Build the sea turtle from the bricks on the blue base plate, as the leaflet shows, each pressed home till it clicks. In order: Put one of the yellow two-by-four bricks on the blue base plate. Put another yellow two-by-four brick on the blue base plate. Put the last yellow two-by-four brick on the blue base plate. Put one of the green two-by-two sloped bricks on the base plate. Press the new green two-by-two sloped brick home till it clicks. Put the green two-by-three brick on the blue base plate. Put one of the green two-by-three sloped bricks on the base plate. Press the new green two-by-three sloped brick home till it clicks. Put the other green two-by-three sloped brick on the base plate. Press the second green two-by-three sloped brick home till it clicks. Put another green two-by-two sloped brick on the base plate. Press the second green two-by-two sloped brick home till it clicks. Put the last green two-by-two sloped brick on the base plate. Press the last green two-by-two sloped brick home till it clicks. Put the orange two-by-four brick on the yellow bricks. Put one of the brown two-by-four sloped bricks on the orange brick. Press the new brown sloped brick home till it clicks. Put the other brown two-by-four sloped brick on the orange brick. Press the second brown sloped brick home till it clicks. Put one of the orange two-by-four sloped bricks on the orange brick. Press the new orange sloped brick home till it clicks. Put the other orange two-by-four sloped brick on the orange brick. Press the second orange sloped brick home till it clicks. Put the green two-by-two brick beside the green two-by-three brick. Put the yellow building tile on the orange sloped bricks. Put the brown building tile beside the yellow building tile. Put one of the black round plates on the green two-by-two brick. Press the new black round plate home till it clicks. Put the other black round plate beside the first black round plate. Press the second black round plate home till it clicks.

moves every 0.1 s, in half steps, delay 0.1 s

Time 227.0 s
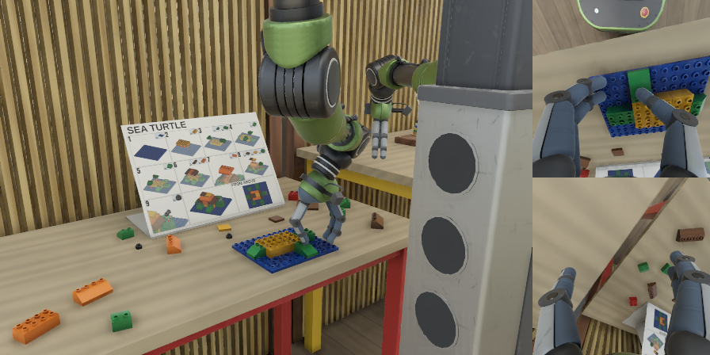C515 R581568569500600500477500403126t500425646i512574647m488574647e599507469 L526599480499600501406500466040t500529644i512471647m488471647e512510413

L501520496499502494500
L502506498499502496500t500502504
L502494498499500496500t500502504
L500484498
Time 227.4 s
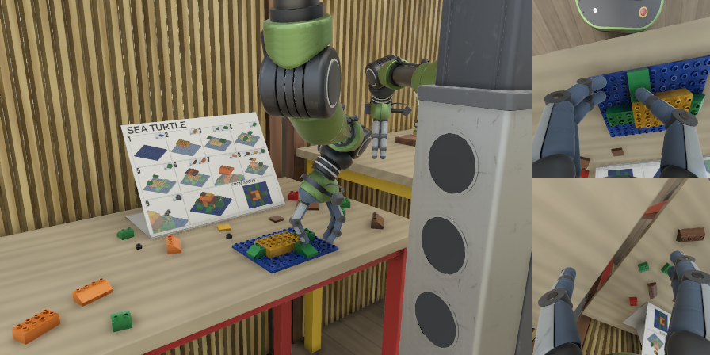C515 R581568569500600500477500403126t500425646i512574647m488574647e599507469 L527599480498600501406498466040t500529644i512471647m488471647e512510413

L500484498t500502502
L498486498501500496500t500501500
Lt500499499
Lt500499498
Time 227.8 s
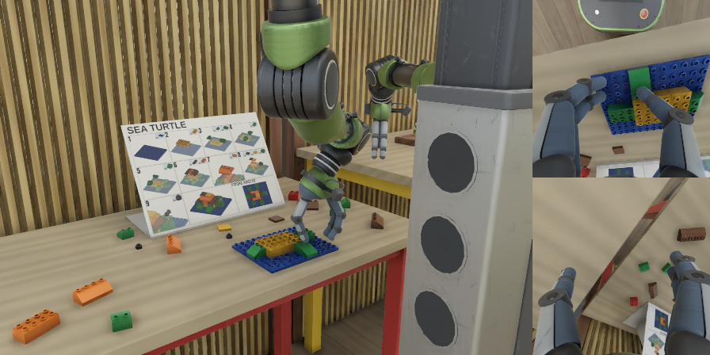C515 R581568570500600500477500403126t500425646i512574647m488574647e599507469 L527597480500600500406500466042t500531647i512471647m488471647e511510412

hold
hold
R485486493t500508500i500492500m500492500 L500492498t500501500i500499500m500499500
R465478484t500512500i500488500m500488500 L497484497
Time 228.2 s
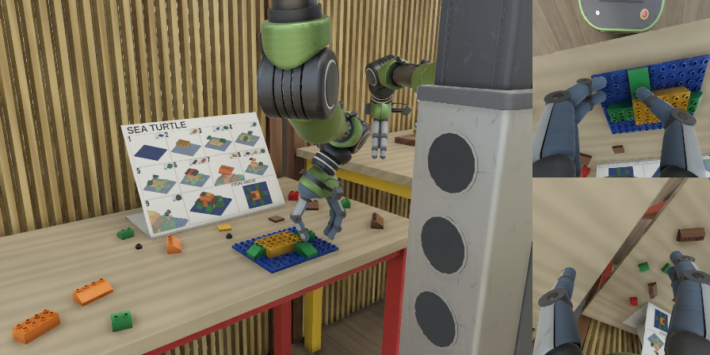C515 R581568570500600500477500403126t500425646i512573647m488573647e599507469 L527597480500600500406500466041t500530645i512471647m488471647e511510411

R425492467t500511500i500489500m500489500 L478482489t500501500
R393520454t500510499i500490499m500490499 L451488479500498500500t500501500i500499500
R379562447500502500500t500511500i500489500m500489500 L414496463500494500500
R386594450t500511500i500489500m500489500 L382500451500490500500
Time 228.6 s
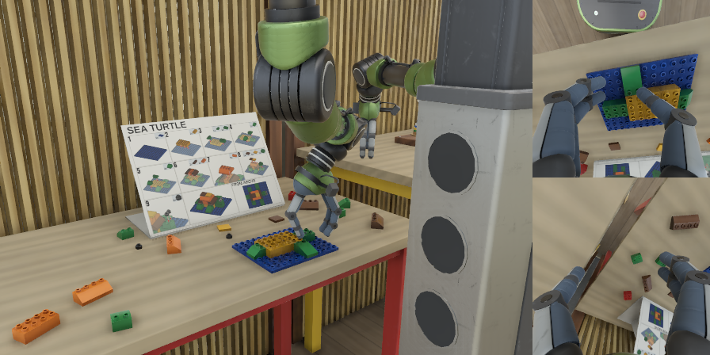C515 R569568565500600500477500403101t500440646i512558647m488558647e597508467 L523594478500600500406500466043t500531646i512470647m488470647e510511409

R414618463t500512500i500488500m500488500 L361500443502488500500
R442624475t500511500i500489500m500489500 L352500439502488500500
R470606485t500511500i500489500m500489500 L351500432502486502500
R488580491t500512500i500488500m500488500 L354500427500486502500
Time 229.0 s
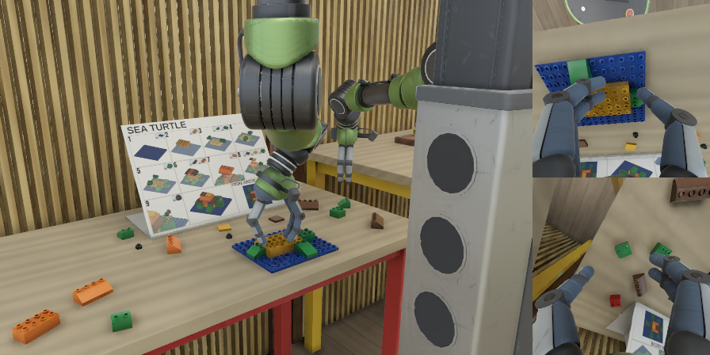C515 R555587559500600500476500403074t500454646i512545647m488545647e591506469 L500595470501600501409501460044t500531646i512470647m488470647e505512397

R497546495t500512500i500488500m500488500 L358500418500484502500
Rt500501500i500499500m500499500 L362500410500484502500
Rt500510498i500492499m500492499 L368500403500484502500
Rt500504500i500496500m500496500 L371500396499484504500
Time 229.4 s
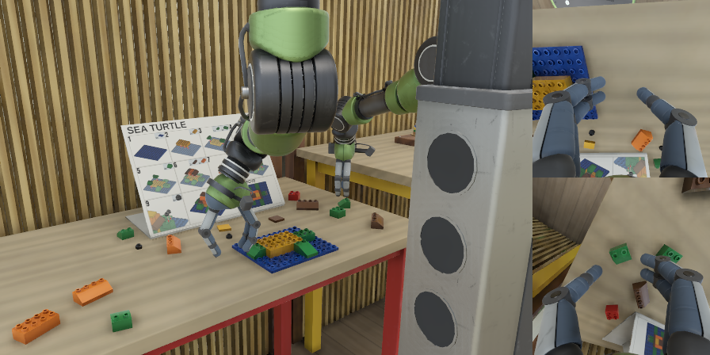C515 R554595559500600500476500403055t500463646i512535647m488535647e589505472 L477595456502600500413502452044t500531646i512470647m488470647e507511385

Rt500511498i500491499m500491499 L379500387499486504500
Rt500523493i500481496m500481496 L385498382499486504500
Rt500499500i500499500m500499500 L392500376500486502500
Ri500505501m500505501 L396498375500486502500
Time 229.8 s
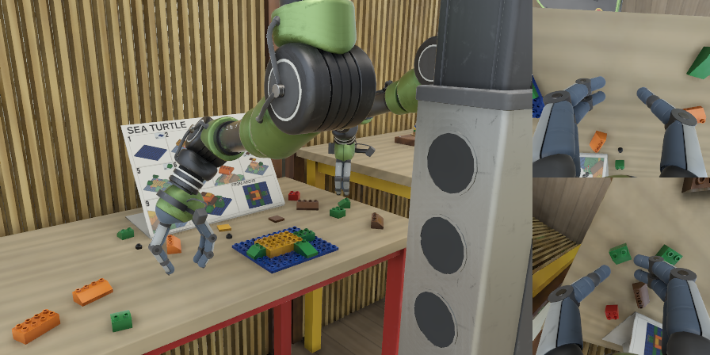C515 R554595558500600500476500403023t500481642i512522645m488522645e589505472 L457595439501600500417501444044t500531646i512470647m488470647e515510380

L402500376500488502500
L410500386499490504500
Rt500498501 L428500408499492504500
L448500431
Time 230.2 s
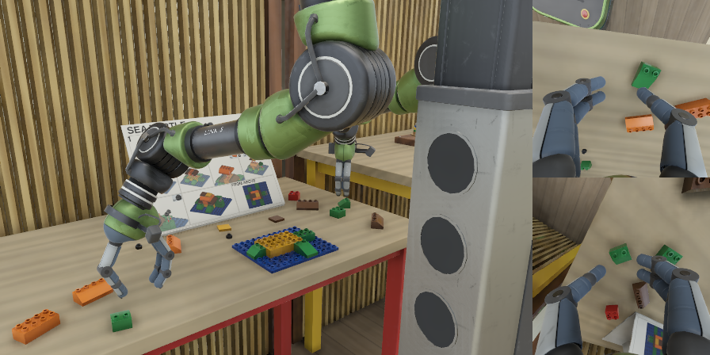C515 R554595559500600500476500403043t500469645i512530647m488530647e589505472 L441595419501600501421502439044t500531646i512470647m488470647e523509385

L470498461
L486498481
hold
L498500498
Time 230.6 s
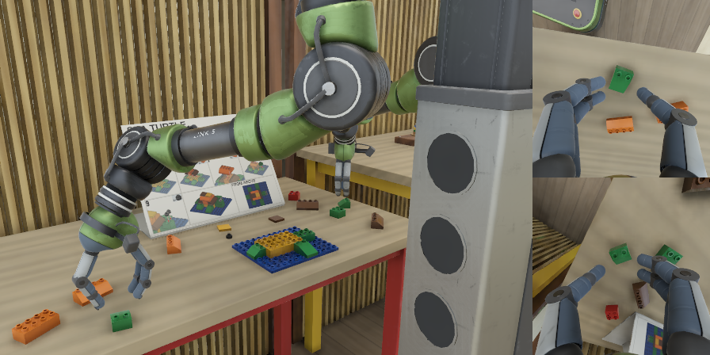C515 R554595559500600500476500403044t500469646i512530647m488530647e589505472 L436595413500600501422501438044t500531646i512470647m488470647e523509388

hold
hold
L500514500500498500500
L502530500
L502544500
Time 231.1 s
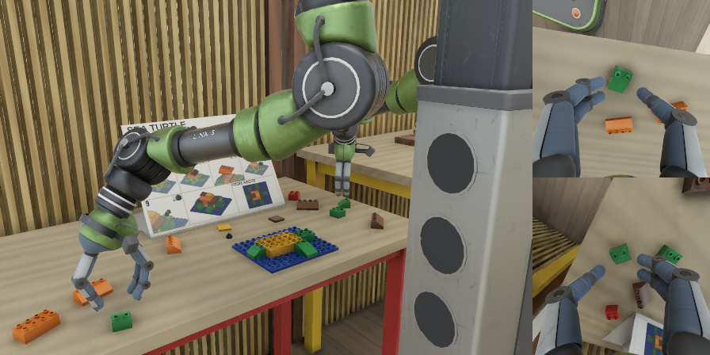C515 R554595559500600500476500403044t500469646i512530647m488530647e589505472 L436596413500600500422500437044t500531646i512470647m488470647e523509389

L502546498
L500538498
L500528498
L500516498
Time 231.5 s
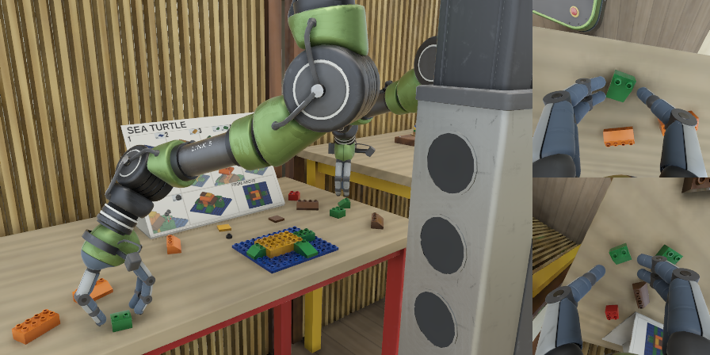C515 R554595559500600500476500403044t500469646i512530647m488530647e589505472 L436603413500600500422500437044t500531646i512470647m488470647e520510390

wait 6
L502498498
hold
hold
hold
Lt500491500i500514500
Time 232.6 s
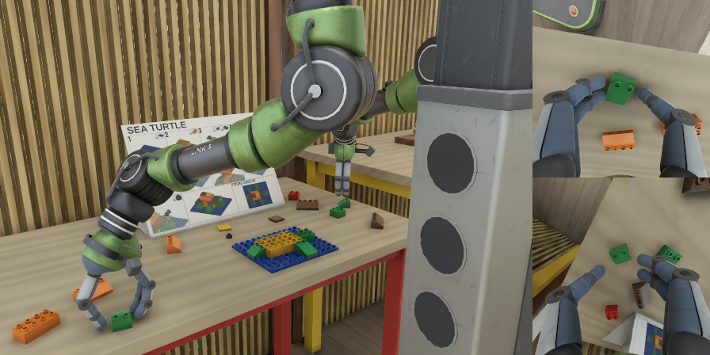C515 R554595559500600500476500403044t500469646i512530647m488530647e589505472 L436604413500600500422500437044t500531646i512470647m488470647e520510390

hold
Lt500493500
hold
Lt500496500i500508499
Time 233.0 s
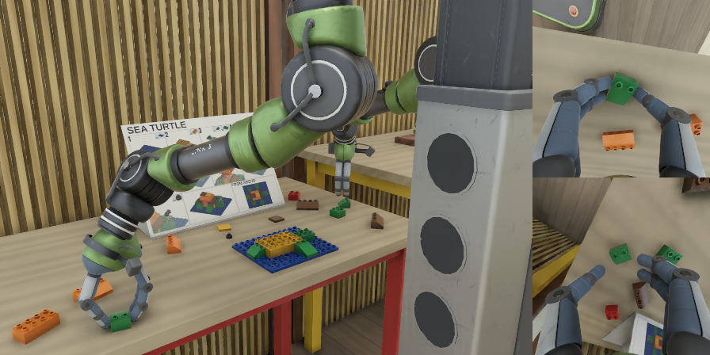C515 R554595559500600500476500403044t500469646i512530647m488530647e589505472 L436604413500600500422500437032t500524646i512480647m488470647e520510390

Lt500494499i500511498
Lt500492498i500513497
Lt500491497i500515495
Lt500489496i500517493
Lt500488496
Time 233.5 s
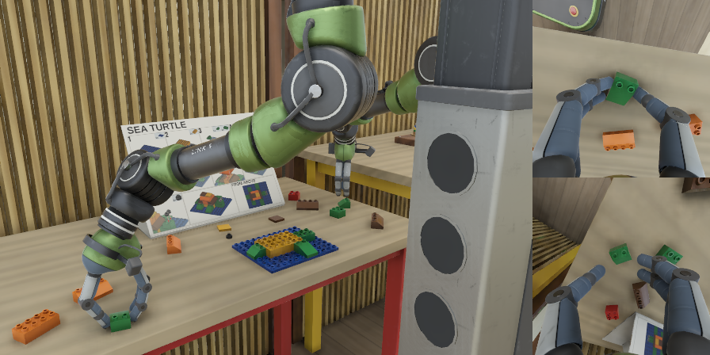C515 R554595559500600500476500403044t500469646i512530647m488530647e589505472 L436604413500600500422500437031t500524646i512481648m488470647e520510390

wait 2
L502496500
L502492500
L508474508
L518458520500498500500
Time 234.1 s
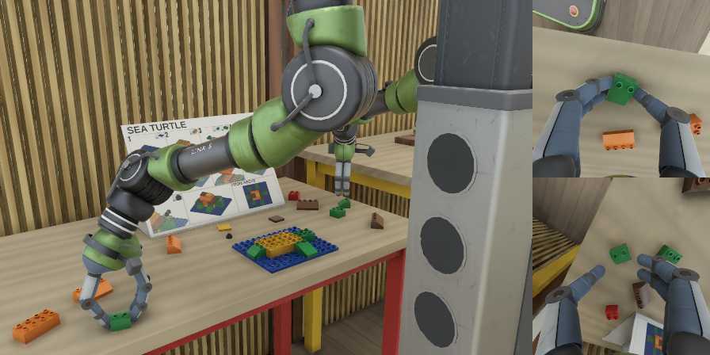C515 R554595559500600500476500403044t500469646i512530647m488530647e589505472 L436604413500600500422500437030t500523646i512481648m488470647e520510390

L542450552
L567456584500494500500
L586468611500492500500
L598478624500492500500
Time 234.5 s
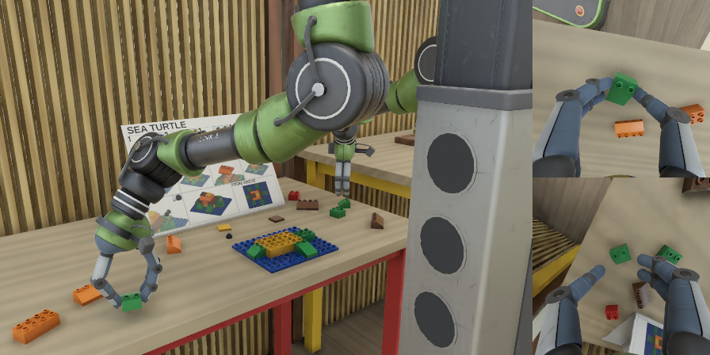C515 R554595558500600500476500403044t500469646i512530647m488530647e589505472 L441597420500600500423500436030t500523646i512481648m488470647e522509386

L601484629500492500500
L603488629500490498500
L603490629500490498500
L603490629500488498500
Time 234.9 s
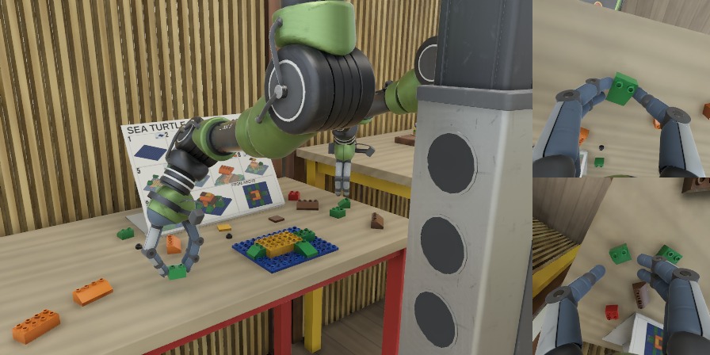C515 R554595559500600500476500403044t500469646i512530647m488530647e589505472 L457594440499600499426499432030t500523646i512481648m488470647e514510383

L602488631500490498500
L604488631502488498500
L604488631502490498500
L604490631500490498500
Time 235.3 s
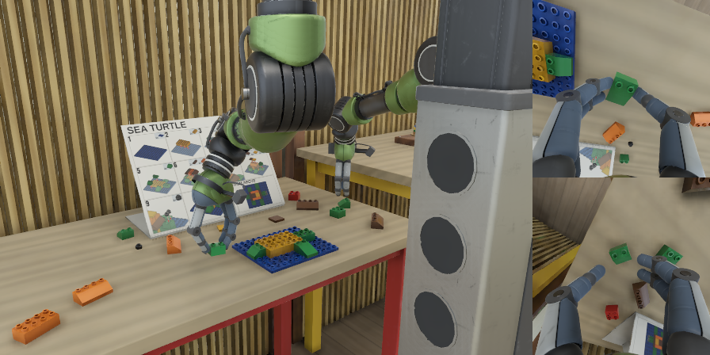C515 R554595559500600500476500403044t500469646i512530647m488530647e589505472 L474592461499600499431499428030t500523646i512481648m488470647e506512394

L602488631500490498500
L601490629501490496500
L596498621501492496500
L589508610500492498500
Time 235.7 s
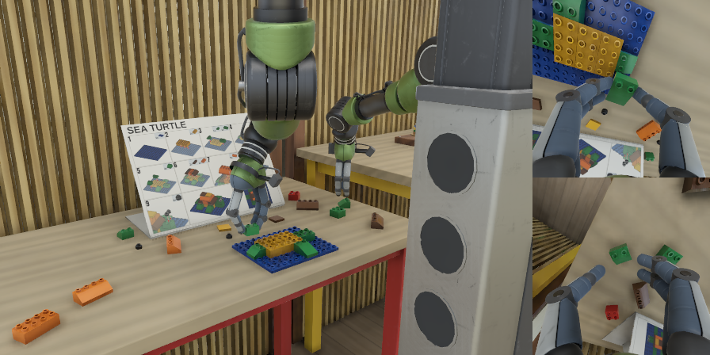C515 R554595559500600500476500403044t500469646i512530647m488530647e589505472 L490591483499600500435499424030t500523646i512481648m488470647e504510414

L566522582
L544528553
L522524523
R499498496
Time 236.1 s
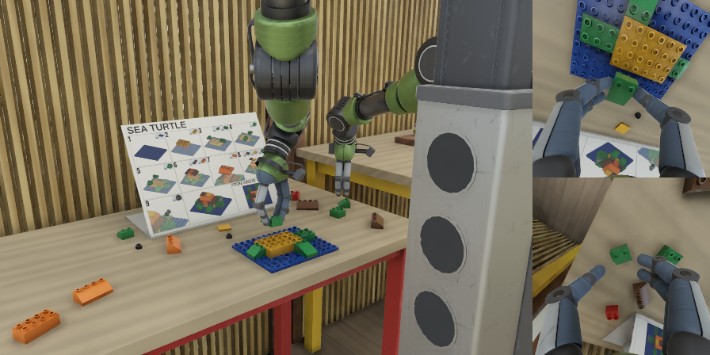C515 R554595559500600500476500403044t500469646i512530647m488530647e589505472 L502594498499600499437499422030t500523646i512481648m488470647e508505433

hold
L498500498
hold
hold
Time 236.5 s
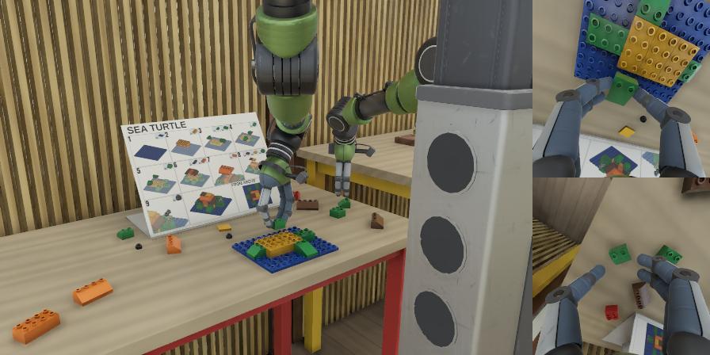C515 R554595558500600500476500403044t500469646i512530647m488530647e589505472 L503596500500600500437499422030t500523646i512481648m488470647e508504435

L500506498503496497500
L501512496505494495500
L501522494
L504526493503496497500
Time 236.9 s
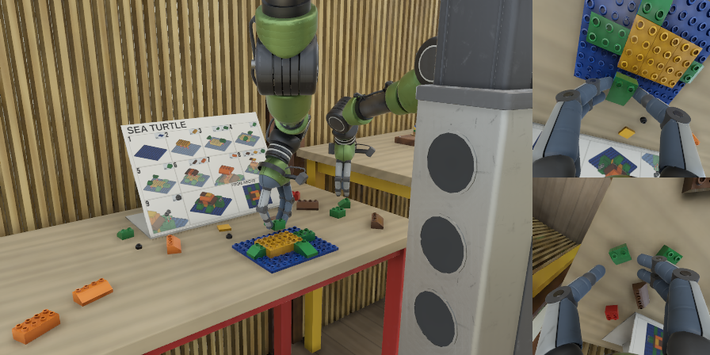C515 R554595558500600500476500403044t500469646i512530647m488530647e589505472 L503597500501600501439501421030t500523646i512481648m488470647e508504435

L503524495
L503518497
L501512496
L500510498
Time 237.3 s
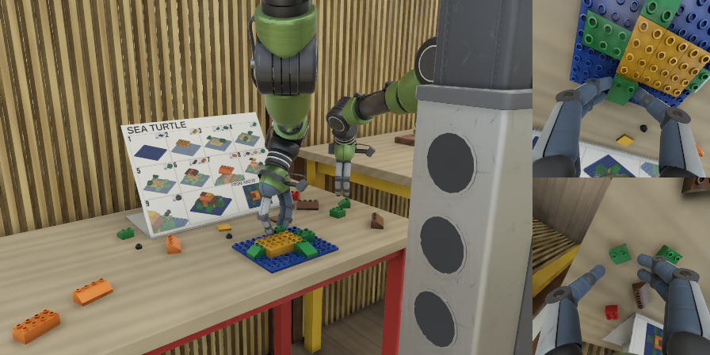C515 R554595558500600500476500403044t500469646i512530647m488530647e589505472 L504601499502600502440503420030t500523646i512481648m488470647e508503436

hold
hold
hold
hold
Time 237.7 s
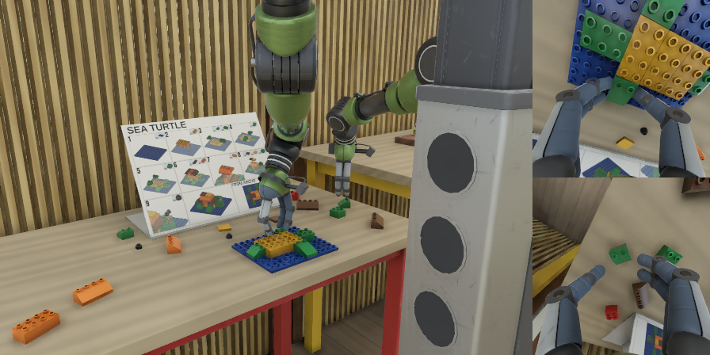C515 R554595558500600500476500403044t500469646i512530647m488530647e589505472 L504602499502600502440503420030t500523645i512481647m488470647e508503437

Lt500499500i500501500
Lt500501500i500501500
Lt500501500i500499500m500498500
L498496498t500502500i500498500m500497500
L498480498500502502500t500503500i500497500m500495500
L500464498497506503500t500505500i500492499
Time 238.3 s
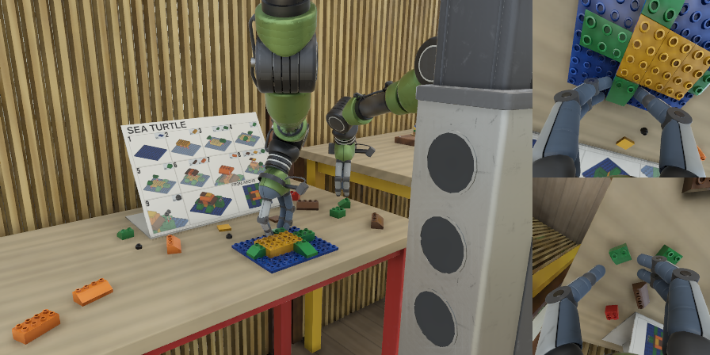C515 R554595558500600500476500403044t500469646i512530647m488530647e589505472 L504602499502600502440503420035t500526646i512479648m488468647e508503437

L504460501i500492499m500499500
L507466506497504503500t500502500i500494499m500503500
L515480516m500506500
L523490528m500505500
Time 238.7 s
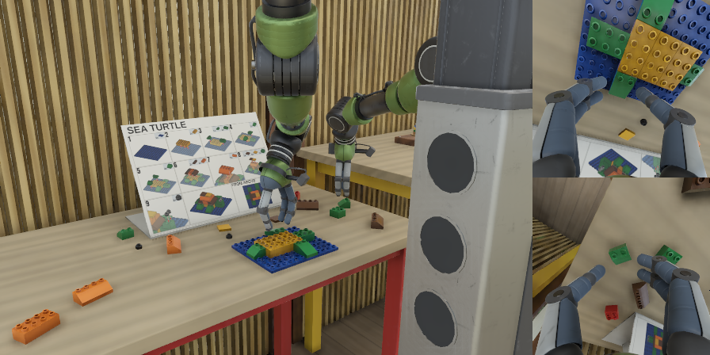C515 R554595558500600500476500403044t500469646i512530647m488530647e589505472 L504596499500600500438501422043t500530646i512471647m488467647e508504435

L526500530
L523504528
L515514516i500501500
L507520506
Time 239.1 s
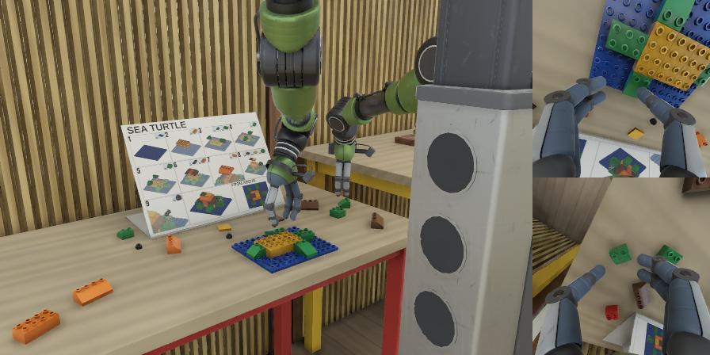C515 R554595559500600500476500403044t500469646i512530647m488530647e589505472 L508596504500600500438500422042t500530646i512471647m488471647e510500441

L502522498502500498500
L499522494
L499526494505500497500
L498532491505500495500
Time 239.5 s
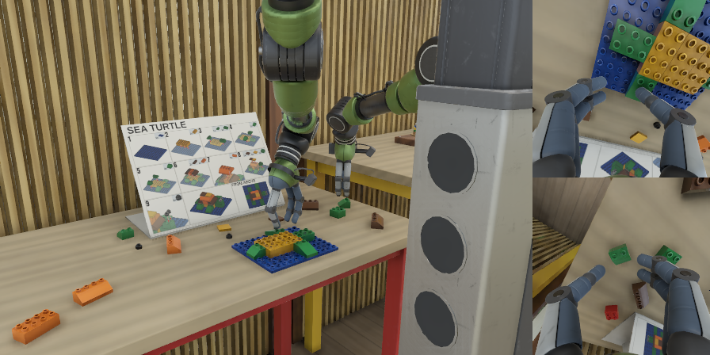C515 R554595558500600500476500403044t500469646i512530647m488530647e589505472 L509599505500600500438500422040t500529645i512472647m488471647e511498445

L500534490
L500536490
L502536490505500495500t500502502
L502532492t500502503
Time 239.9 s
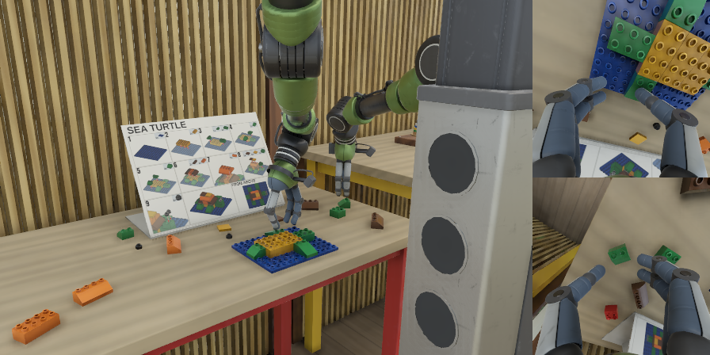C515 R554595558500600500476500403044t500469646i512530647m488530647e589505472 L508599505500600500438500422039t500528643i512472647m488471647e511497446

L503520495505500497500t500503504
L502506498502500498500
L502494498
L500486498502500498500t500503504
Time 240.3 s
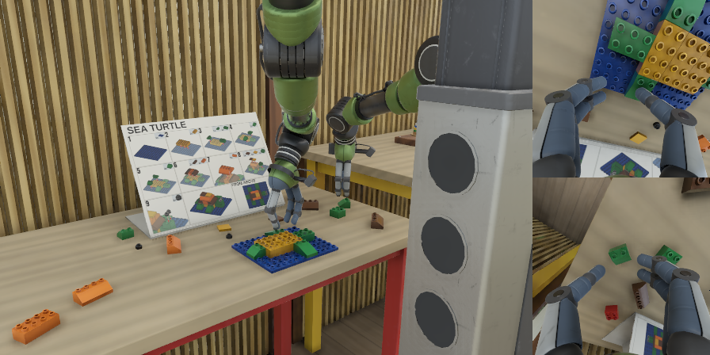C515 R554595558500600500476500403044t500469646i512530647m488530647e589505472 L509599505499600499438499422040t500529645i512472647m488471647e511497447

L499484496
Lt500501501
Lt500499498
Lt500498498
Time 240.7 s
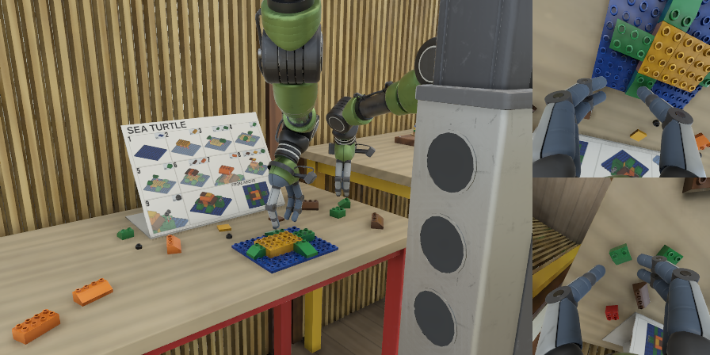C515 R554595558500600500476500403044t500469646i512530647m488530647e589505472 L509597505500600500438500422043t500531648i512472647m488471647e511499444

Lt500499498
hold
hold
L500490498t500503500i500496500m500497500
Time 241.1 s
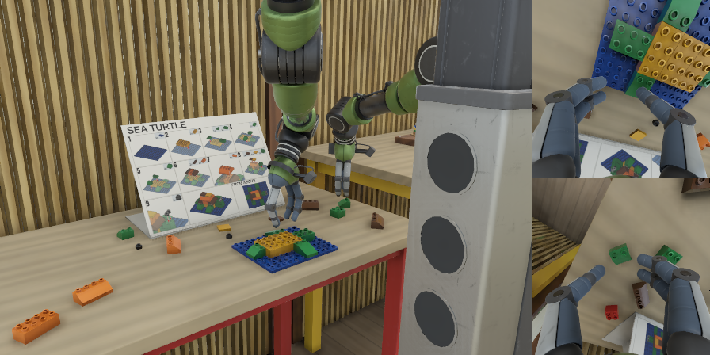C515 R554595558500600500476500403044t500469646i512530647m488530647e589505472 L509597505500600500438500422041t500530646i512472647m488471647e511499443

L497482497500498500500t500504500i500495500m500496500
L485474493500486500500
L465474490500470500500
L441478491504440499500
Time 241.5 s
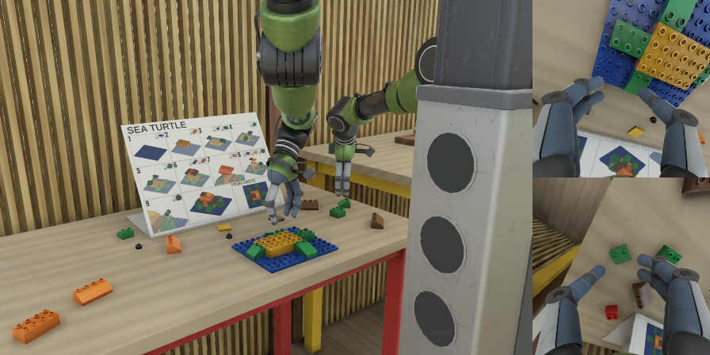C515 R554595558500600500476500403044t500469646i512530647m488530647e589505472 L507594505500600500441500419048t500533646i512468647m488468647e510500442

L418486492507414497500
L407494494509396498500
L403498493509386498500
L408498490507384497500
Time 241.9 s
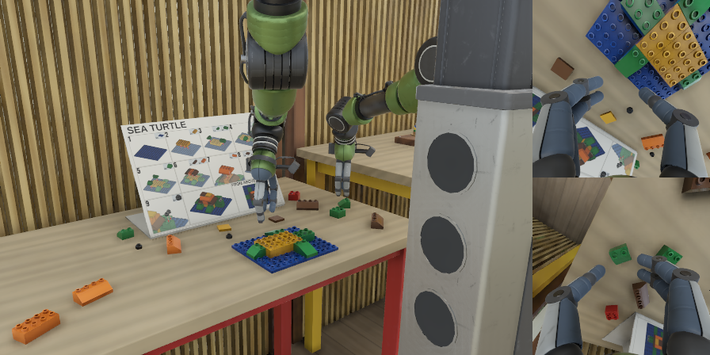C515 R554595558500600500476500403044t500469646i512530647m488530647e589505472 L495592504500600504484504401049t500534646i512467647m488468647e503501440

L412496483503382497500
L416492473498382498500
L420492464495382497500
L421492460493382496500
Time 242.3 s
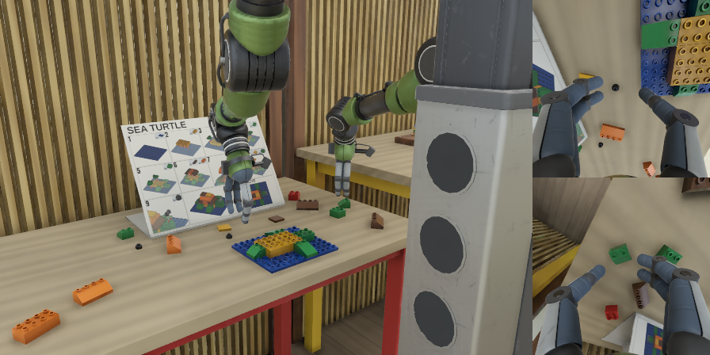C515 R554595558500600500476500403044t500469646i512530647m488530647e589505472 L480592501498600505549505413049t500534646i512467647m488468647e495502437

L420492462493382494500
L417492467495382495500
L414494471497384497500
L411496474498388500500
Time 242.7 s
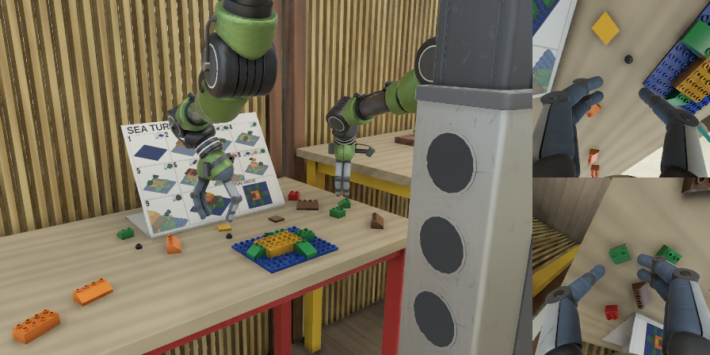C515 R554595558500600500476500403044t500469646i512530647m488530647e589505472 L467591496500600500592500462049t500534646i512467647m488468647e489504431

L413496477500398500500
L427496480500418500500
L444496484500442500500
L465496490500466502500
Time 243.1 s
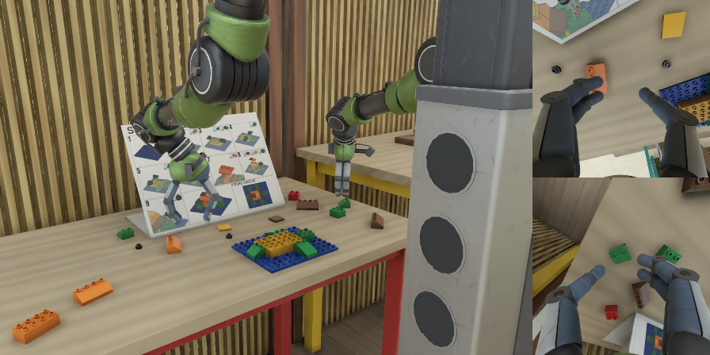C515 R554595558500600500476500403044t500469646i512530647m488530647e589505472 L453590492500600500599500516049t500534646i512467647m488468647e485505425

hold
hold
L502500498502500500500
hold
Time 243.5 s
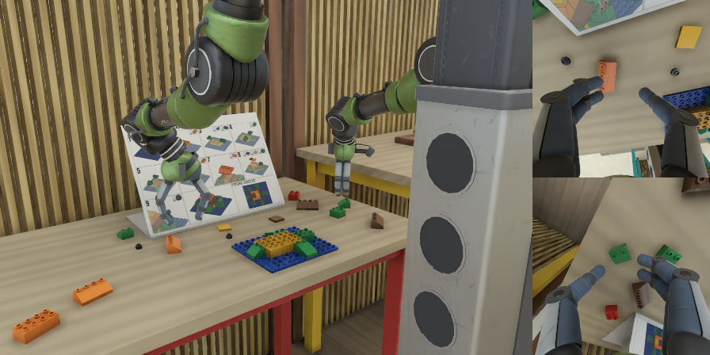C515 R554595558500600500476500403044t500469646i512530647m488530647e589505472 L450590492500600499596501527049t500534646i512467647m488468647e484506423

hold
hold
R502514500
R504530501
R506542501
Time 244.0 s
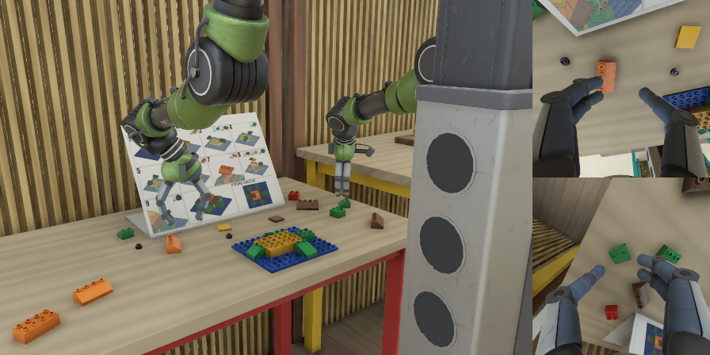C515 R554595558500600500476500403044t500469646i512530647m488530647e589505472 L450590492500600500596500526049t500534646i512467647m488468647e484506423

R504544501
R502536500
R502526498
R502514498
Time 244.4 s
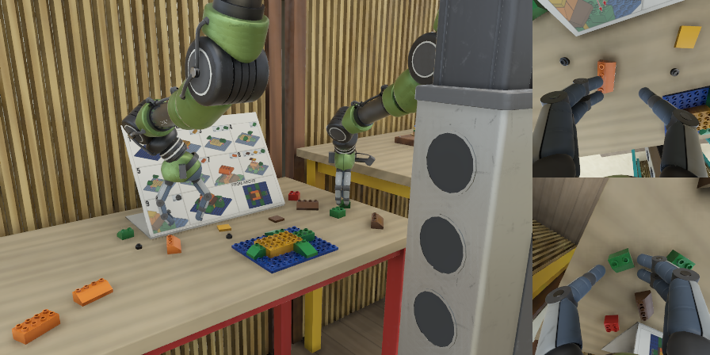C515 R554602559500600500476500403044t500469646i512530647m488530647e587503476 L450590492500600500596500526049t500534646i512467647m488468647e484506423

hold
hold
R500498498
hold
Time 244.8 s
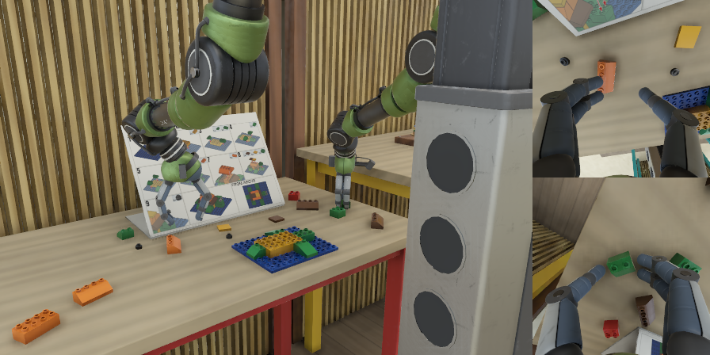C515 R554604559500600500476500403044t500469646i512530647m488530647e586502478 L450590492500600500596500526049t500534646i512467647m488468647e484506423

hold
Rt500509500i500486500
hold
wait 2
Rt500505499i500492499
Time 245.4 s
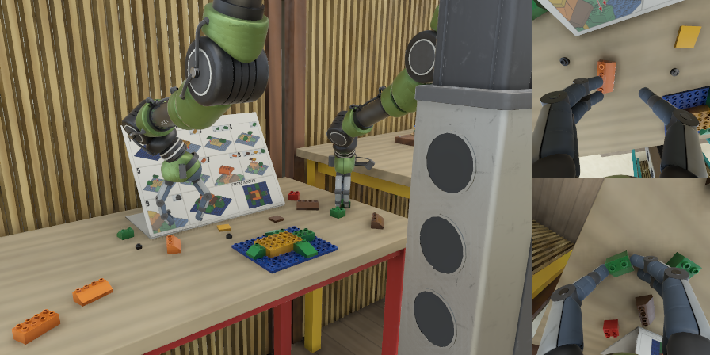C515 R554604559500600500476500403032t500475646i512520647m488530647e586502478 L450590492500600500596500526049t500534646i512467647m488468647e484506423

Rt500507498i500489498
Rt500508498i500487497
Rt500509497i500485495
Rt500511497i500483493
